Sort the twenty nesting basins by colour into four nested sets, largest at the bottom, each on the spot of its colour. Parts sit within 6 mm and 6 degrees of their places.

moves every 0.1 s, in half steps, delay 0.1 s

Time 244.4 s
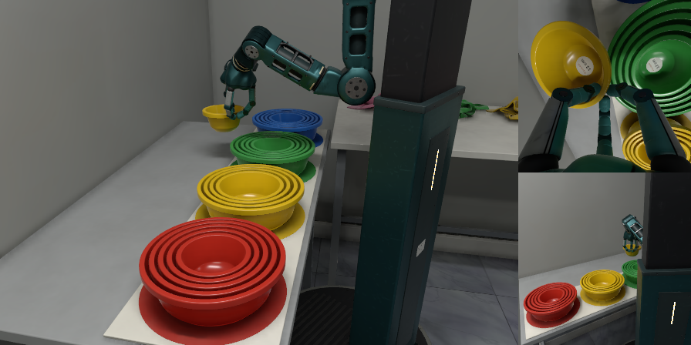C524 R482582539488597519556522420009t500485652i510506650m490506650e561554510

R527502393496494498500i497490497m504489496
R527502393498494498500i497490497m505489496
R527502395498492498500i497490497m505489496
R527502393496488498500i497490497m505489496
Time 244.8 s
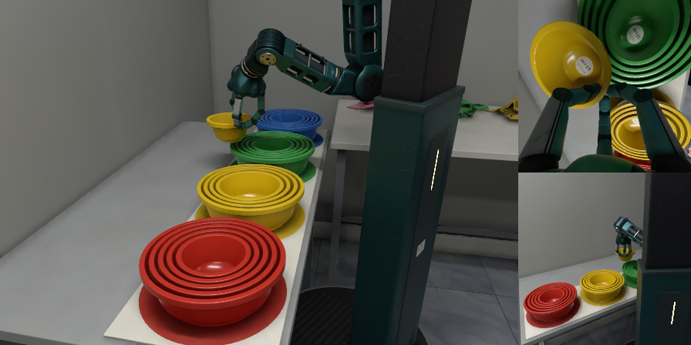C524 R488582516487598517560522423009t500485652i510506651m490506651e563553516

R529502393496486498500i497490496m505489495
R533502395496482496500i497490496m505489495
R535502403498474496500i497490496m504489495
R534502411498468496500i497490497m504489496
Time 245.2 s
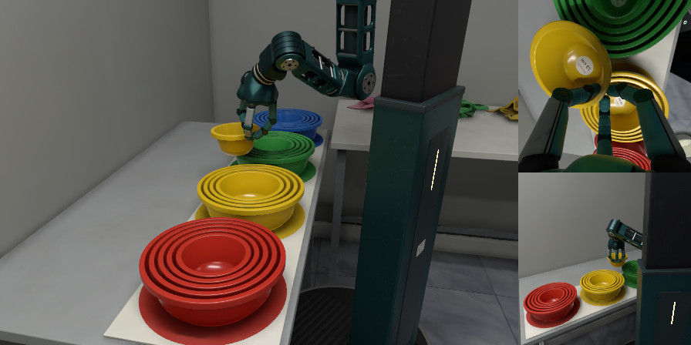C524 R495582496486598514568520430009t500485652i510506650m490506650e559554518

R534502419498464496500i497490497m504489496
R532502425498462498500i497490497m504489496
R532504421498462498500i497490497m505489496
R532512417498464496500i497490497m505489496
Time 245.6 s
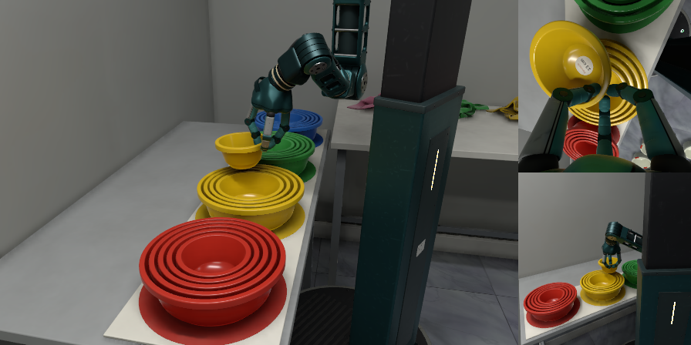C524 R503583476484598509586519453009t500485652i510506651m490506651e554554518

R526536431498470496500i497490496m505489495
R517558454498480498500i497490496m505489495
R507560478498490500500i497490496m505489495
R502550494498496500500t500513494i497494498m504494497
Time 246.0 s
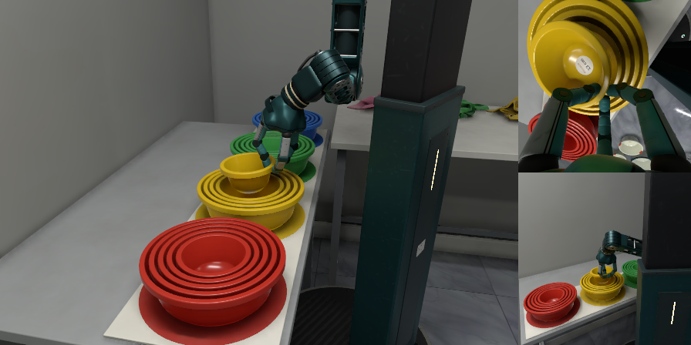C524 R507593465483598506593518467009t500485652i510506650m490506651e553554517

R500536500t500504498i499497499m501497499
R500526502t500499500i501500500m499500500
Ri501501500m499501500
R500504500t500499499i502501500m498501500
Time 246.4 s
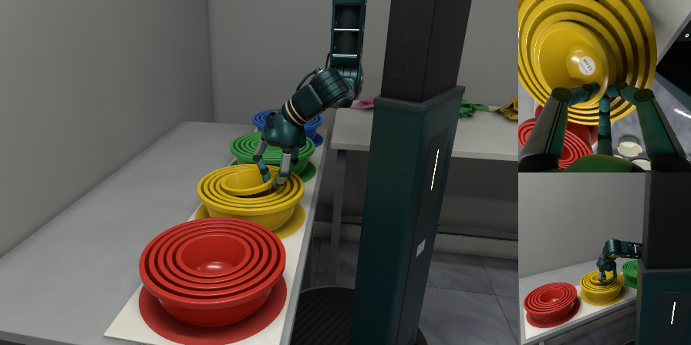C524 R507599465484599506593517468012t500482653i511506651m489506651e553554519

Rt500499499i502501500m498501500
Rt500496499i506503500m495503500
Rt500496500i506504501m494503501
hold
